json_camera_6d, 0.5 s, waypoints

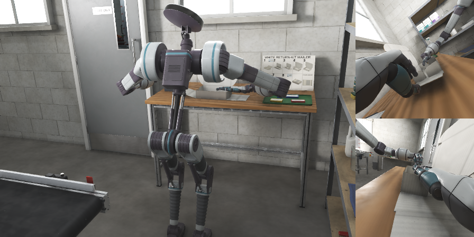R 397 -143 2547, -56 81 19, -71 -59 39, 36, tips 73 128 92, 38 178 119, 6 190 124. L 36 -275 2708, 69 72 5, -67 62 42, 28, tips 22 -34 153, 29 -82 155, 6 -82 154. Base. Camera 1519, -5 -94 -33
{"right": {"position": [0.397, -0.143, 2.547], "rotation": [-0.422, -0.083, -0.903, -0.711, -0.587, 0.387], "gripper": 0.036, "thumb": [0.073, 0.128, 0.092], "index": [0.038, 0.178, 0.119], "middle": [0.006, 0.190, 0.124]}, "left": {"position": [0.036, -0.275, 2.708], "rotation": [-0.267, 0.326, -0.907, -0.668, 0.616, 0.418], "gripper": 0.028, "thumb": [0.022, -0.034, 0.153], "index": [0.029, -0.082, 0.155], "middle": [0.006, -0.082, 0.154]}, "base": [0.000, 0.000, 0.000]}

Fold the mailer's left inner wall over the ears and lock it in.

{"right": {"position": [0.396, -0.138, 2.548], "rotation": [-0.421, -0.074, -0.904, -0.716, -0.585, 0.381], "gripper": 0.037, "thumb": [0.072, 0.127, 0.093], "index": [0.038, 0.178, 0.119], "middle": [0.006, 0.190, 0.126]}, "left": {"position": [0.034, -0.272, 2.711], "rotation": [-0.265, 0.322, -0.909, -0.666, 0.620, 0.414], "gripper": 0.028, "thumb": [0.022, -0.034, 0.153], "index": [0.029, -0.083, 0.155], "middle": [0.006, -0.083, 0.154]}, "base": [0.000, 0.000, -0.001]}
